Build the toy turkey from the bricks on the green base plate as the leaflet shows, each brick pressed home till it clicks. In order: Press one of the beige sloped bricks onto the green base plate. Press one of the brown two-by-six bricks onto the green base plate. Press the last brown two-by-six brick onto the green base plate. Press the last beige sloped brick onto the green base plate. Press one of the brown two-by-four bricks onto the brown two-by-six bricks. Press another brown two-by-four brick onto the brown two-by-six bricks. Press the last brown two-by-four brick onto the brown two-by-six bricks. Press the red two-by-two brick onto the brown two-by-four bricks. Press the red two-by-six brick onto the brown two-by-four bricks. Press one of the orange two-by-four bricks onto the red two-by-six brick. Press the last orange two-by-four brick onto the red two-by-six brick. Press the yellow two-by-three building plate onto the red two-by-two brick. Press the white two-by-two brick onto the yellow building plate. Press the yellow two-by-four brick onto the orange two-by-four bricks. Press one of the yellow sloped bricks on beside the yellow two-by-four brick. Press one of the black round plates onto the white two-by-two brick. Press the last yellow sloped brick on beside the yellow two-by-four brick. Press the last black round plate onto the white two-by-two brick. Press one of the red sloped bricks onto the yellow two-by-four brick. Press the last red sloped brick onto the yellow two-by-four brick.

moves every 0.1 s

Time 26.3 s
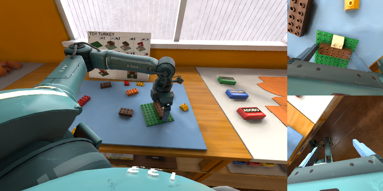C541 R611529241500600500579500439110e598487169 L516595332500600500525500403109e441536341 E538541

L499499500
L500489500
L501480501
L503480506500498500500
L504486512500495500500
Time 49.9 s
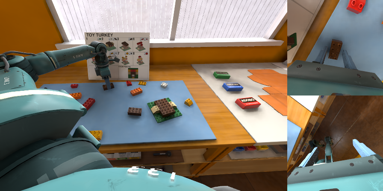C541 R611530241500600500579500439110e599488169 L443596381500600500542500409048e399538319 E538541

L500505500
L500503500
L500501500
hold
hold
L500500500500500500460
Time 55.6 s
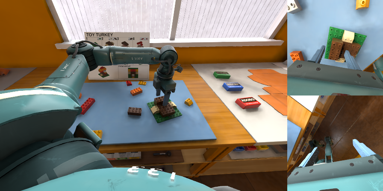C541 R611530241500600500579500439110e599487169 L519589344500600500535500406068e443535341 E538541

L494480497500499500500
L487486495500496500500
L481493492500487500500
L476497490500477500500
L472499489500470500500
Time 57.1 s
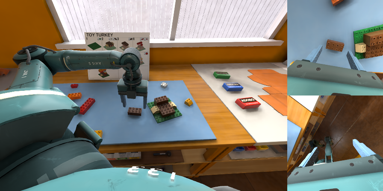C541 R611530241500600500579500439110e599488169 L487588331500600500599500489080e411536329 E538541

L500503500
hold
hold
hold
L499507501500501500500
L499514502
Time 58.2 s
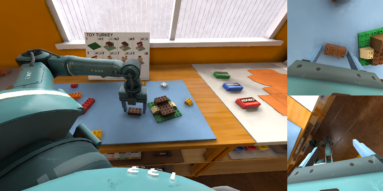C541 R611530241500600500579500439110e599488169 L486597331500600500599500488080e411538329 E538541

hold
hold
L500500500500500499460
L500500500500500499460
L500500500500500500460
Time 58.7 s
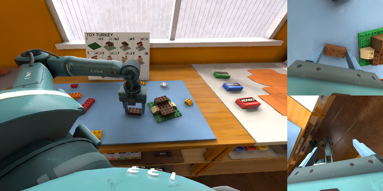C541 R611530241500600500579500439110e599488169 L486597331501600500599499488065e411538328 E538541

L500500500500500501460
L500500500500500500490
L500500500500500500490
L500494500500500500490
L500483500
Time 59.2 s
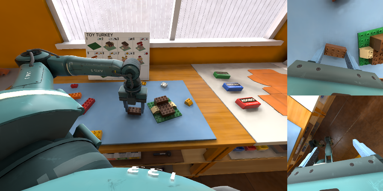C541 R611530241500600500579500439110e599488169 L486595331500600500599500488062e411538328 E538541

L503476501
L507475501
L520477502500495500500e521490512
L536479504500486500500e537489520
L549482505500480500500e550487523
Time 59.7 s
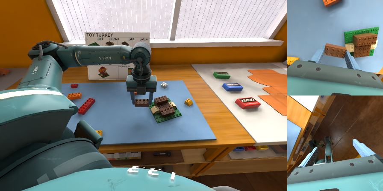C541 R611530241500600500579500439110e599488169 L498583332500600500600500501062e419534334 E538541

L554486506499477500500
L550491505500478500500
L543497504500482500500
L532506503500487499500
L521516503500493499500
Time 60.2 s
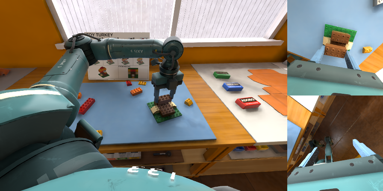C541 R611530241500600500579500439110e599488169 L520581334500600499594500533062e444531341 E538541

L511520502
L504517501501499500500
L500511500
L500505499
L500501500
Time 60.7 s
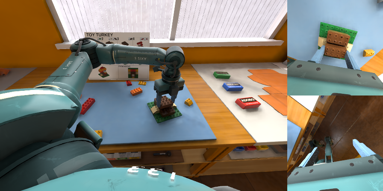C541 R611530241500600500579500439110e599488169 L522588335500600500594500535062e447533341 E538541

hold
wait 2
L499503502
L498506505500501499500
L498506504
L499503501500500500500
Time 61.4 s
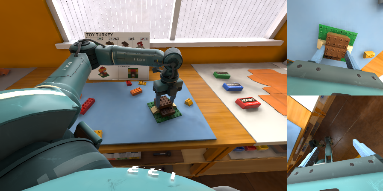C541 R611530241500600500579500439110e599488169 L521589336501600500594499534062e446534341 E538541

L499501500
L498502501
L498509501
L499515500
L499516500
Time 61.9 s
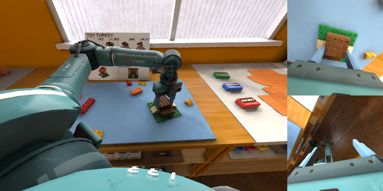C541 R611530242500600500579500439110e599488169 L521591337501600501594499534062e445535342 E538541

hold
L499507500
L499501500
L499500500
hold
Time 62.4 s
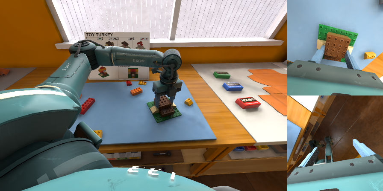C541 R611530241500600500579500439110e599488169 L521590336501600501594499534062e445535341 E538541

hold
hold
L500500500499500500513
L500498500
L500489500
L498480500500500501500
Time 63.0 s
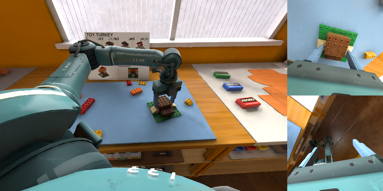C541 R611530241500600500579500439110e599488169 L521589336501600500594499534075e445534341 E538541

L489480502
L477486504500499500500
L459493507500496500500
L445498509500493500500
L438500510500490500500
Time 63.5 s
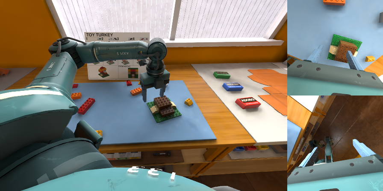C541 R611530241500600500579500439110e599488169 L508582339500600500593500538075e429533337 E538541

L436501510500487500500
L435502510500485501500
L435502511499484501500
L436502511499485501500
L436502511500485501500
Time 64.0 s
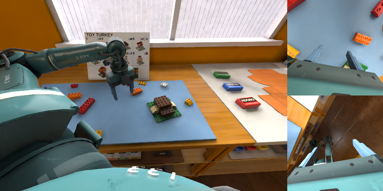C541 R611530241500600500579500439110e599488169 L470583345501600500578500562075e399537319 E538541

L436501511500484501500
Re500500499 L436501510500484500500e470508457
L436502510500484500500e475508459
L435502511500484501500e481507463
L435502511500485501500e485506466
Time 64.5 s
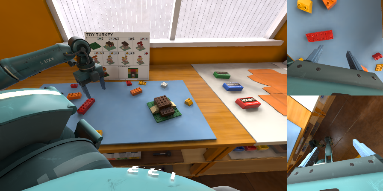C541 R611530241500600500579500439110e599488169 L439584350501600500559500581075e384540296 E538541

L436501511500485501500e489505472
L436501511500484501500e492503477
L436501511500484501500e494503481
L436501511501485501500e496500487
L436501511500485501500e498500492
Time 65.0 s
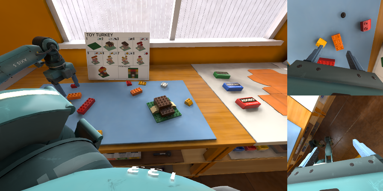C541 R611530241500600500579500439110e599488169 L400585356501600500531500595075e380542284 E538541

L436501511500484501500e500499500
L436502512500484501500e502498507
L436502512501486501500e503498512
L438502512501489501500
L444503511500493501500
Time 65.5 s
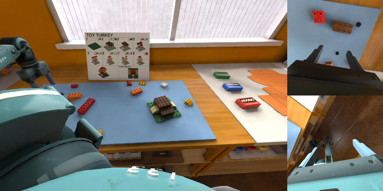C541 R611530241500600500579500439110e599488169 L366586361501600500505500600075e381541288 E538541

L454504510500496501500
L471508507
L486509505
L495506504
hold
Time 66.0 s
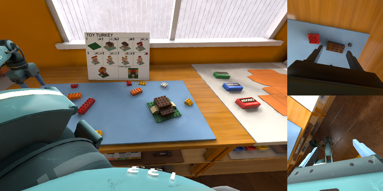C541 R611530241500600500579500439110e599488169 L352590364501600499501501600075e384539296 E538541

hold
hold
hold
L502506500500501500500
L503513500
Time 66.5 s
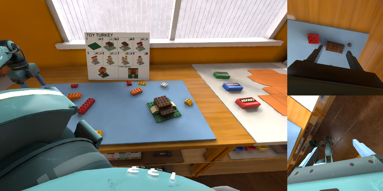C541 R611530241500600500579500439110e599488169 L352591364500600500502500600075e384540296 E538541

L502516501500501500500
L500515501
L500511500
L500506500
L500503500
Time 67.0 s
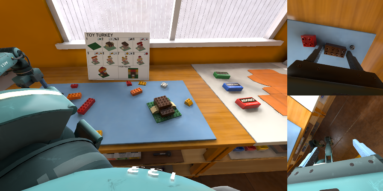C541 R611530241500600500579500439110e599488169 L352597364500600500502500600075e384540296 E538541

hold
hold
hold
L500500500500500500460
L500500500500500500460
L500500500500500500460
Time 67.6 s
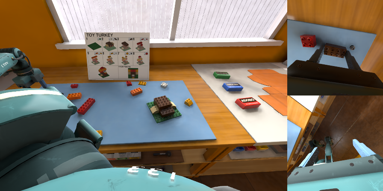C541 R611530241500600500579500439110e599488169 L352598364500600500502500600063e384541296 E538541

L500500500500500500460
L500500500500500500490
L500500500500500500490
L500494500500500500490
L500483500e500500499
L506478499e498499495
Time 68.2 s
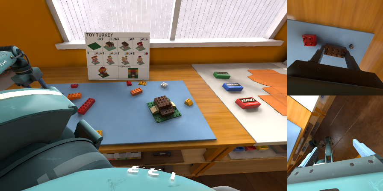C541 R611530241500600500579500439110e599488169 L352594364500600500503500600062e384540296 E538541

L516481497e496501488
L531487493500502500500
L547491490500505500500
L559494487500508500500
L564495486500511499500e495506483
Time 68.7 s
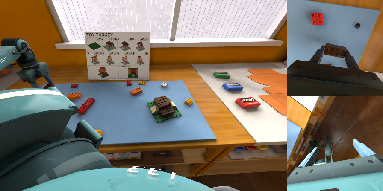C541 R611530241500600500579500439110e599488169 L368587361499600500507500600062e380541285 E538541

L564496486499513499500
L564496486499514499500
L564496486499515499500e500501500
L564496486499515499500e502503507
L564497487499515499500
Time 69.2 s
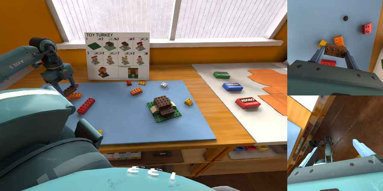C541 R611530241500600500579500439110e599488169 L405585353499600500534500594062e379542283 E538541

L565497487499515499500
L565496486499515499500
L564496486500515499500e511498529
L564496487500516499500
L564496487499515499500
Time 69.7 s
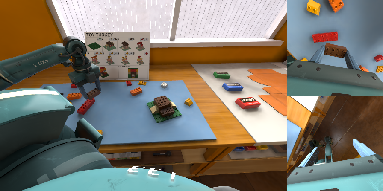C541 R611530241500600500579500439110e599488169 L439582346499600501559500581062e384540296 E538541

L565496486499515499500
L565496486500515499500
L564496486500515499500
L563496487499515499500
L563496487499515499500e549489543
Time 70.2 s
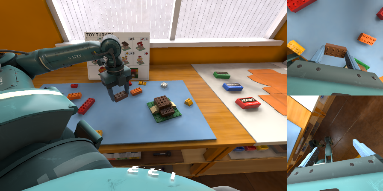C541 R611530241500600500579500439110e599488169 L473580338499600500579500562062e401536321 E538541

L563495487500515499500
L563495486500515499500
L563496486500514499500
L563498487500512499500
L561500487500509500500e562492517
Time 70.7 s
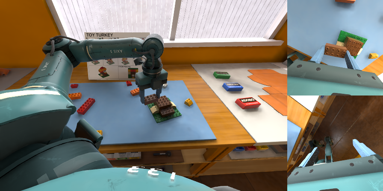C541 R611530241500600500579500439110e599488169 L507578331500600500592500539062e433531339 E538541

L551508489500506500500
L536518493
L521523496500501499500
L508521499
L501514500
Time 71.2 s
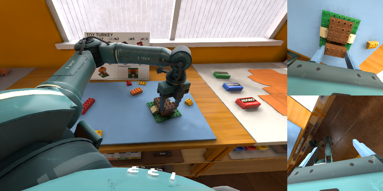C541 R611530241500600500579500439110e599488169 L524586327499600500594501534062e451533342 E538541

hold
hold
hold
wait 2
L499503504
L498506506501499500500
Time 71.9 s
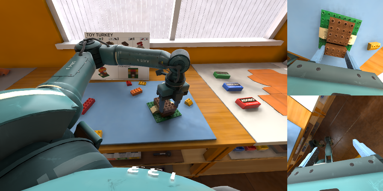C541 R611530241500600500579500439110e599488169 L524588327500600500594500534062e450534342 E538541

L498506505
L499504502
L499502501
L498502501
L498509500
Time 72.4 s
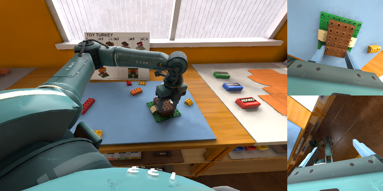C541 R611530241500600500579500439110e599488169 L523590329500600501594500534062e449535342 E538541

L499515500
L499516500
hold
L499507500
L499502500
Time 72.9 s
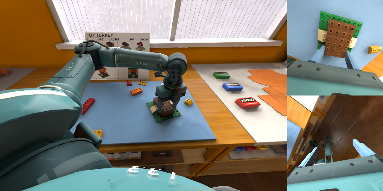C541 R611530242500600500579500439110e599488169 L523591329500600501594500534062e449535342 E538541

L499500500
hold
hold
hold
L501500499500500500513
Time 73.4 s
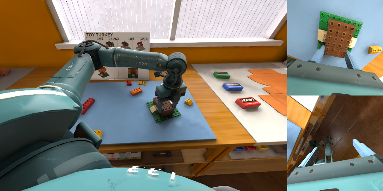C541 R611530241500600500579500439110e599488169 L523591329500600501594500534062e449535342 E538541

L501498499499500500500
L500489500
L498480501
L489480501
L476486502
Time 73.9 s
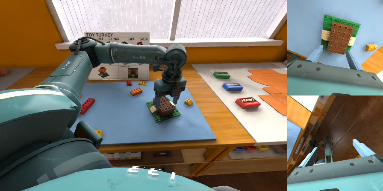C541 R611530241500600500579500439110e599488169 L520584329500600500594500534075e447533341 E538541

L457493504500501500500
L443497505
L435500506500502500500
L433501506
L433502506500502501500
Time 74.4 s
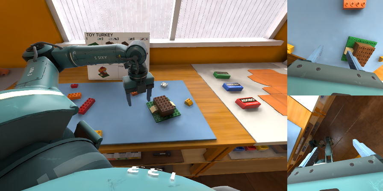C541 R611530241500600500579500439110e599488169 L492583332501600500595499532075e416535332 E538541

L434502506500502501500
L433502506499503501500
L433502506499503501500
L434502506500502501500e459509442
L434501506500502500500e467512442
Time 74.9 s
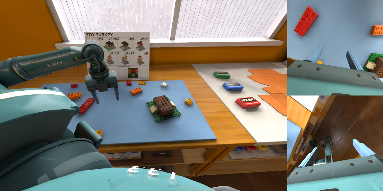C541 R611529241500600500579500439110e599487169 L453583336501600500596499528075e388538304 E538541

L433501506500502500500e474511444
L434502506500502501500e481509449
L434502506500502501500
L434501507500503501500e490495458
L433501507
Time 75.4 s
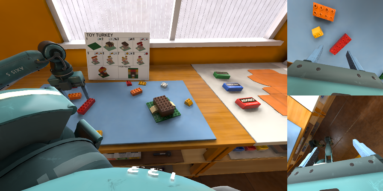C541 R611530242500600500579500439110e599488169 L417585339501600500597499523075e378543277 E538541

L433501506500502501500
L433502507501502501500
L433501507501503501500e499499487
L433501507500503501500e500502495
L434501507500502501500e500501502
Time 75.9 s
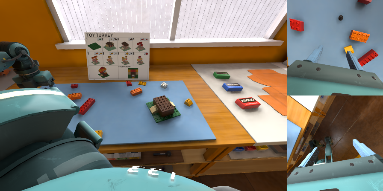C541 R611530241500600500579500439110e599488169 L381586342501600500598499519075e377541267 E538541

L434502507500502501500e500496508
L435502507e501497511
L442502507501501501500e501496515
L451505506e501498519
L468508505500501501500
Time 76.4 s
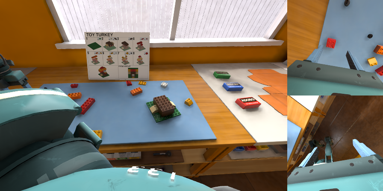C541 R611530241500600500579500439110e599488169 L353586344501600500598499518075e377539273 E538541

L484509504
L495507503
hold
hold
hold
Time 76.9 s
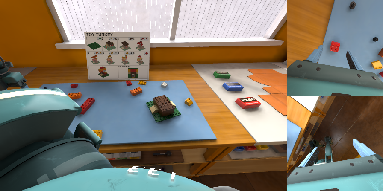C541 R611529241500600500579500439110e599487169 L348589345500600500599500517075e378539275 E538541

hold
L500509501500500500473
L499518500500501500500
L499518500
L500512500
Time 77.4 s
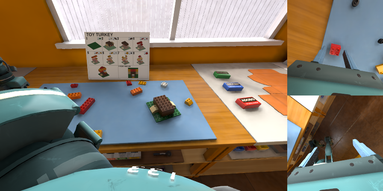C541 R611529241500600500579500439110e599487169 L348595345500600500599500516053e378540275 E538541

L501508500
L500506500
hold
hold
hold
L500500500500500500460
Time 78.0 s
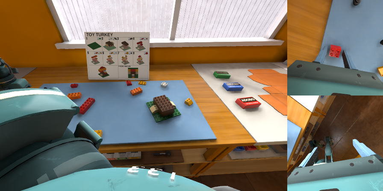C541 R611529241500600500579500439110e599487169 L348597345500600500599500516048e378541276 E538541

L500500500500500500460
L500500500500500500460
L500500500500500500463
hold
hold
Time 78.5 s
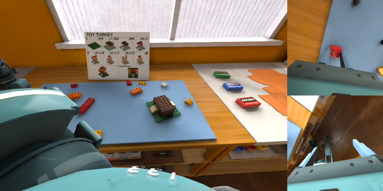C541 R611529241500600500579500439110e599487169 L348597345500600500599500516030e378541276 E538541

L500494500
L500483500
L506478499
L517481498e499498492
L534487497e498501487
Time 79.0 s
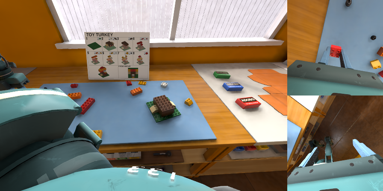C541 R611529241500600500579500439110e599487169 L353589344500600500599500516030e377539274 E538541

Re501502500 L551492496e498503483
L562495495500499500500e499503484
L567496495500498499500e499501489
Re498498500 L568498494500497499500e500502496
L567497494499497499500e500504501
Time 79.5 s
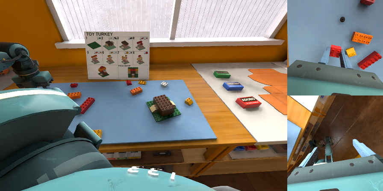C541 R611529241500600500579500439110e598488169 L386586341499600501598501519030e377540267 E538541

L567496495500497498500e501501510
L568498494e501499514
L568497494500498499500e502500521
L568497494499497499500e503499529
L568497495499497499500e507498539
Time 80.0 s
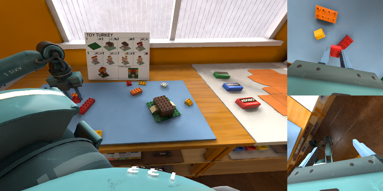C541 R611530241500600500579500439110e599487169 L422585338500600500597500524030e378540276 E538541

L568497495e510497544
L568496495500498499500e514495549
L568497494500497499500e521495554
L567497494500497499500
L567496495500498499500
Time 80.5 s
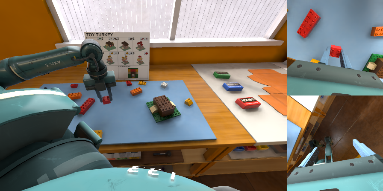C541 R611530241500600500579500439110e598487169 L458582335500600501596500528030e387538303 E538541

L567497495499498499500
L567497494499497500500
L566497494500497500500e557494549
L566496494500497499500e562493542
L567496495e564493535
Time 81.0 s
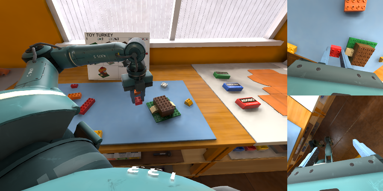C541 R611530241500600500579500439110e598487169 L490581333499600500595501532030e416535332 E538541

L566497495500498499500e566495528
L562498495e563494519
L554501495
L540504497
L523506499
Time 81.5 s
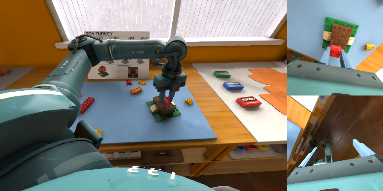C541 R611528241500600500579500439110e598487169 L521580330500600500594500534030e446532341 E538541

L510508500
hold
hold
hold
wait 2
L499503501501499501500
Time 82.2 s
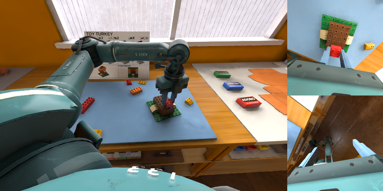C541 R611529241500600500579500439110e598487169 L523581330500600500594500534030e449533342 E538541

L499506501
L499506500
L499504499
L499502498
L499502498
